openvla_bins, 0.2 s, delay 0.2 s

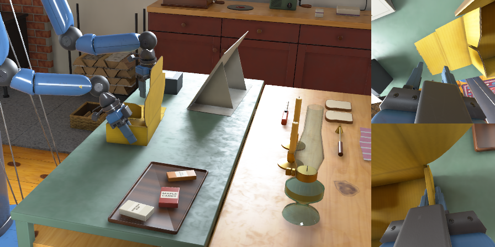R -189 53 1856, 51 82 25, -17 38 -91, 14. L -155 -129 2146, -2 90 45, -71 30 -64, 50. Base. Camera 819, 3 -92 -40

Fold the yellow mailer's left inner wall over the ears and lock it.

128 128 128 128 128 128 31 131 128 143 129 99 115 108 128 128 128
